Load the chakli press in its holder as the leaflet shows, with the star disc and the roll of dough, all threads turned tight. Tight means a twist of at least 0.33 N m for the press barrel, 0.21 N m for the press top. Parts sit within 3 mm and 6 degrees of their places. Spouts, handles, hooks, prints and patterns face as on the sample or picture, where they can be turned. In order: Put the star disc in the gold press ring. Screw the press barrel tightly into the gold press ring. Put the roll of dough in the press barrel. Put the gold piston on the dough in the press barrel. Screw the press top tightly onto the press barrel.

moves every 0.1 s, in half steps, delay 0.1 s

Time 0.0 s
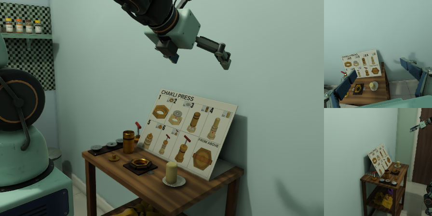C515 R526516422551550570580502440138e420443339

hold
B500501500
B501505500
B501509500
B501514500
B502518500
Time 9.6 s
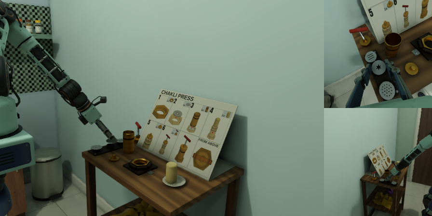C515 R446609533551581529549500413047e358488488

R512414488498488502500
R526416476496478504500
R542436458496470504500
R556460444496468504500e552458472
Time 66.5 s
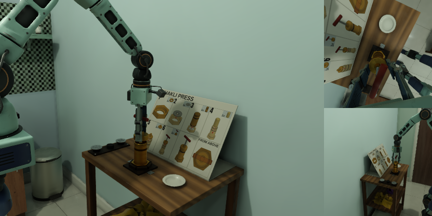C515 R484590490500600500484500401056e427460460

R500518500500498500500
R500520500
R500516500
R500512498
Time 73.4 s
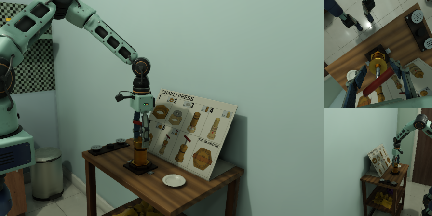C515 R483596490500600500448500585080e413475483

R500498500500396500500
R500500500500394500500
R500500500500394500500e522482474
R500500500500396498500
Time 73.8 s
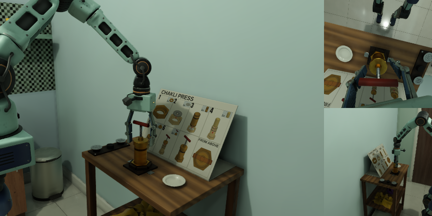C515 R484596490500600500402500521080e418469476

R500500500500394498500
R500500500500394500500e524486470
R500500500500396500500
R500500500500394500500
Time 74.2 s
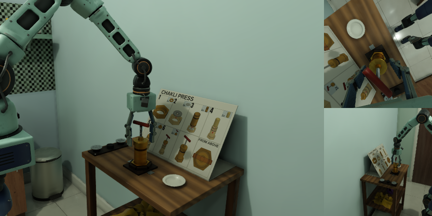C515 R484596490500600500417500444080e423466470

R500500498500394500500e522488472
R500500500500396500500
R500500500500400500500
R502498500502426498500
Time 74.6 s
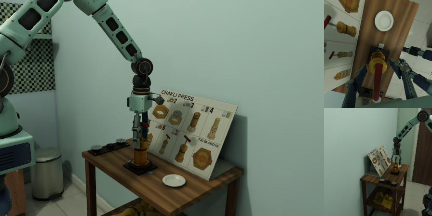C515 R483596490500600499484499401080e429464464

R500498500502458500500
R498500500500480500500
hold
hold
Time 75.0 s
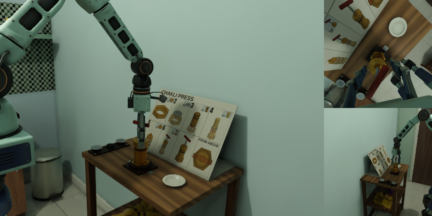C515 R484596490500600500514500401080e431463460

R498500500500502500468
hold
hold
hold
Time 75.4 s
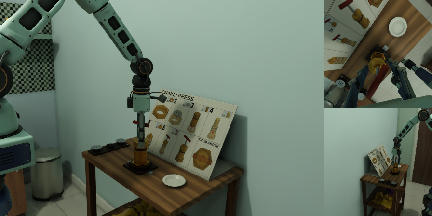C515 R484596490500600500513500401064e431463460

hold
hold
hold
hold
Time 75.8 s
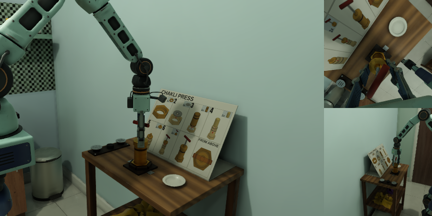C515 R484596490500600500513500401057e431463460

hold
hold
R502500500500522500500
R502500500500550502500
R502500498500574502500
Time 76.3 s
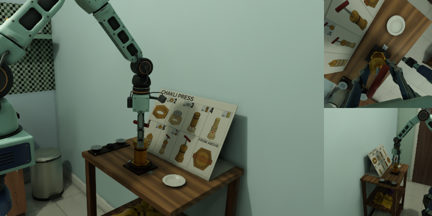C515 R484596490500600500501500400057e431463461

R500500498500592500500
R500502500500600500500e474510532
R500502500498602502500
R500502500498600502500
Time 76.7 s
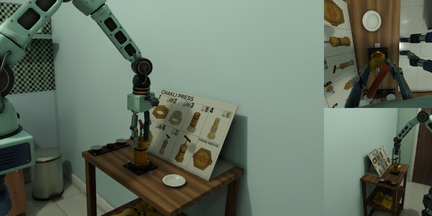C515 R484596490500600500436500423057e427464465

R500500498500600500500
R500500498500602500500e476516532
R500500498500600502500
R500500500498600502500
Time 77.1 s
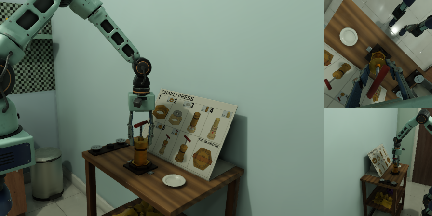C515 R484596490500600501400500490057e422466472

R500500500498600502500e478522532
R500500500500600502500
R500500500500602500500e478522530
R500502500500600500500
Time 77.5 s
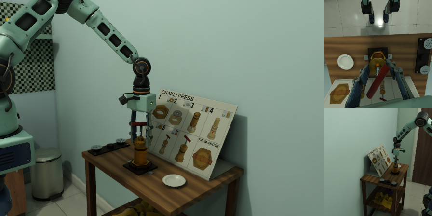C515 R484596490500600500422500563057e417471478

R500500500500600502500e480526528
R500500500502600502500
R500500500502600500500
R500502500502600500500e480526524
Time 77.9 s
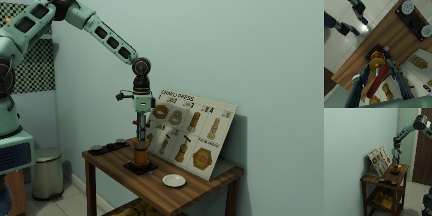C515 R484596490500600500488501599057e412476484

R500500500502602500500
R500502500502600500500
R500500500502602500500e484528522
R500500502502602500500
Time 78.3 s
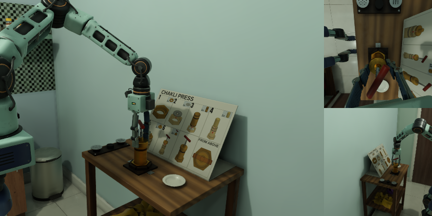C515 R484596490500600499560501580057e408482489

R500502502500602500500
R500500500502602498500e484528518
R500500500502602498500
R500500500500602498500
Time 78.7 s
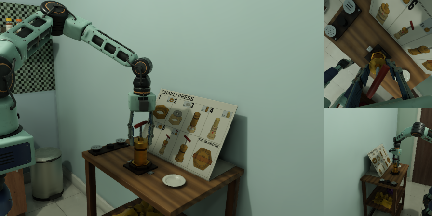C515 R483596490499600500599501515057e405488493

R500500500500602498500e484530516
R500500500500600498500
R500500500500598498500
R500500500500576498500e488522510
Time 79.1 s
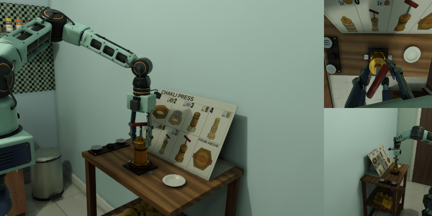C515 R483596490499600500581501442057e402494496

R500500500498550500500
R500500500498526500500
hold
hold
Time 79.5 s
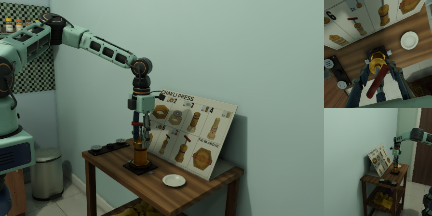C515 R483596490500600500558501419057e401497498

R500500500500500498523
hold
hold
R500500500498500500500
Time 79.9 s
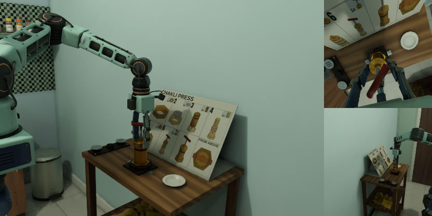C515 R483596490500600501558500419068e401497498

hold
hold
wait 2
R500500500500476500500
R500500500500450500500
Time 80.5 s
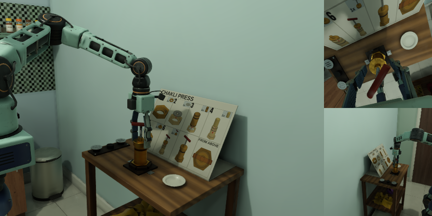C515 R483596490500600500558500419080e400497498

R502500498500432500500e506486494
R500500500500420500500
R500500500500414500500
R500500500500414500500e508478488
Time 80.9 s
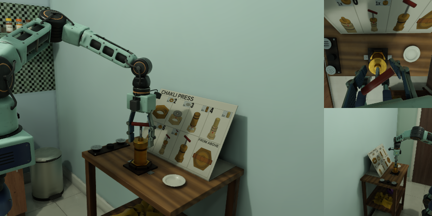C515 R483596490500600500589500455080e402494496

R500500500500414500500
R500500500500416498500
R500498500500414498500e508478488
R498500500500418500500
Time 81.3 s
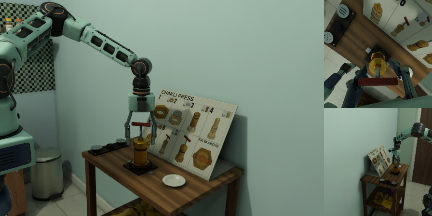C515 R484597490500600500598500520080e404488493

R500500500500438500500
R500500500500460500500
R500500500500480500500
R500500500
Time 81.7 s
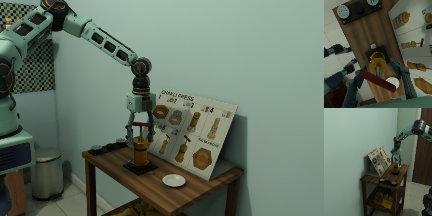C515 R483596490500600500577500563080e406484491

hold
R500500500500502500468
hold
hold
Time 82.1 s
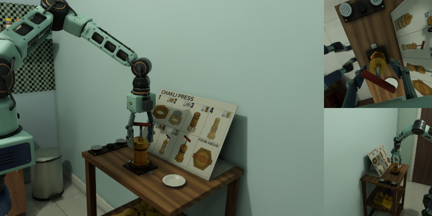C515 R483597490500600500576500565079e406484491

hold
hold
hold
hold
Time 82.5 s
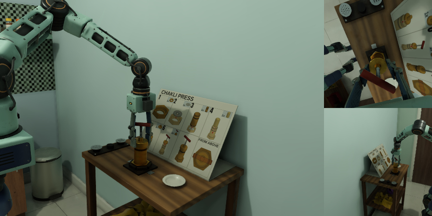C515 R483597490500600500576500565057e406484491

hold
hold
hold
R500500500500522500500
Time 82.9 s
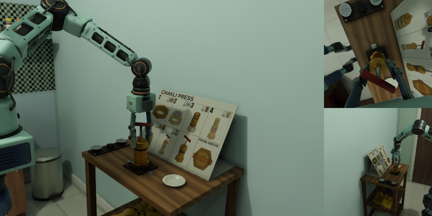C515 R483597490500600500576500565057e406484491

R500500500500544500500e490518512
R500500500500548500500
R500500500500544500500
R500500500500550500500
